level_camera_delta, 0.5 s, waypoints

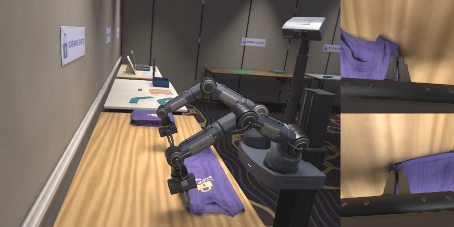R 63 680 1642, 33 94 4, 94 -33 11, 5. L 125 680 1020, 33 94 4, -94 33 -10, 3. Base. Camera 718, 2 28 96, 100 -8 0

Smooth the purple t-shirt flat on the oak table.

R491513500500500499502 L491513499500500498497 B500500500
